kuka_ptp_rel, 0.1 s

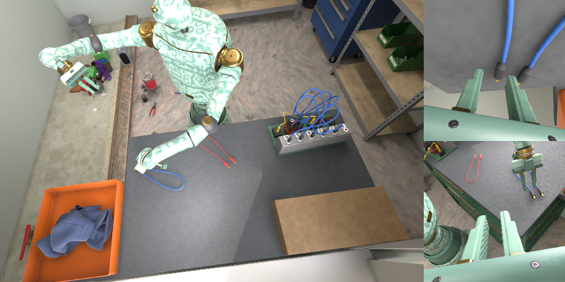R joints 85 61 -50 89 -81 105 -87, 489 -251 311, 1 84 -54, 100 -1 0, 18. L joints 84 12 -79 48 -102 81 99, 630 27 41, 3 -52 -85, 100 4 1, 31. Torso joints 314. Base. Camera 754 586 1028, -36 -28 -89, -50 86 -7

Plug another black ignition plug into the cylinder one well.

L: PTP_REL {A1 0.07, A2 -0.61, A3 -0.01, A4 -0.96, A5 0.08, A6 0.04, A7 -0.39}
